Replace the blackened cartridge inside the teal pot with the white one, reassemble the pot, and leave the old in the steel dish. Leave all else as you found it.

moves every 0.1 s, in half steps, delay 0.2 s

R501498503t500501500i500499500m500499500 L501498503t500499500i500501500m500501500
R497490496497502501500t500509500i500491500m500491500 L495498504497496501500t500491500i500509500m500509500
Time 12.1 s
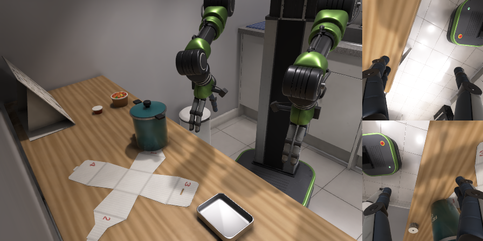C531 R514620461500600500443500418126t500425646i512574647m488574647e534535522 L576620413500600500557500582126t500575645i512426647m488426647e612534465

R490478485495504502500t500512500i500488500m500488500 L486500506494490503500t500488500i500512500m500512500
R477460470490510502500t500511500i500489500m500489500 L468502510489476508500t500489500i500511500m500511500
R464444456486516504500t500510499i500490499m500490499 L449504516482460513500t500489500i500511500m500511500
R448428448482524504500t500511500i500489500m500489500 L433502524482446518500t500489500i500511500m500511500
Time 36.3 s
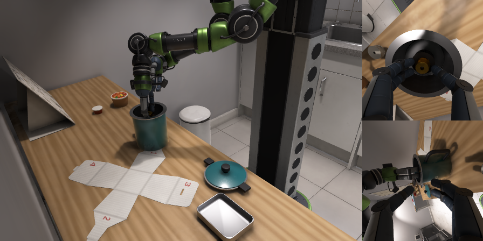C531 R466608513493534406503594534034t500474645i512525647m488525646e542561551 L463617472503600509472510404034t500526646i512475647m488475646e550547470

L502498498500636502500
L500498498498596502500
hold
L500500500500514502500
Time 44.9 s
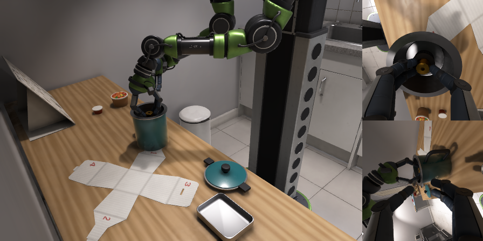C531 R466608513493534406503594534034t500474645i512525647m488525646e542561551 L463617472509600505410510458023t500522645i512483647m488482647e560552467

L504504499500392500500t500487496i500507497m500507497
L504502499498368500500m500508497
L504500499498360500500i500508497m500509497
L504500501498358500500
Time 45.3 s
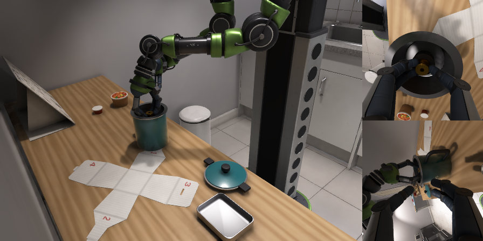C531 R466608513493534406503594534034t500474645i512525647m488525646e542561551 L463618472506599509438510422019t500519644i512484646m488483646e555549469

L506500501500358498500
L506500501500360498500
L506500501500360498500
L504500501500360498500
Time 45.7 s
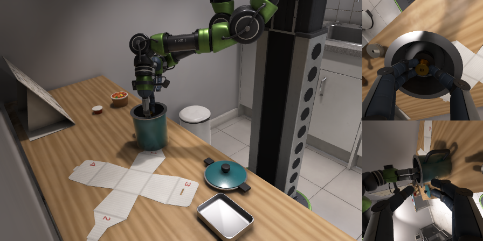C531 R466608513493534406503594534034t500474645i512525647m488525646e542561551 L464618472497599510519510402019t500519644i512484646m488483646e544542471

L504500501500358498500
L504500501502358498500
L504500501502358500500
L504500501502358500500
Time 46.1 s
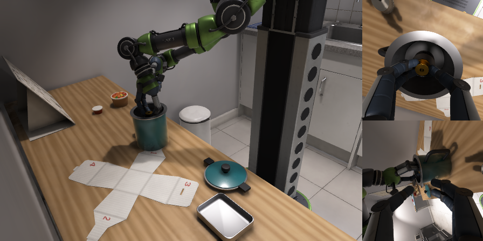C531 R466608513493534406503594534034t500474645i512525647m488525646e542561551 L464618472491600504586509451019t500519644i512484646m488483646e535535469

L504500501502358500500
L504500501504358501500
L502500500504358501500
L502500500504358501500
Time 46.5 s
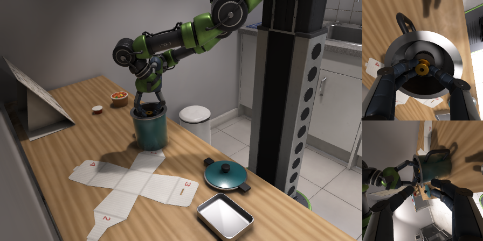C531 R466608513493534406503594534034t500474645i512525647m488525646e542561551 L464618472491599495594510533019t500519644i512484646m488483646e536536465

L502502500502358500500
L502502500502358502500
L502502500502358502500
L502500500501358504500
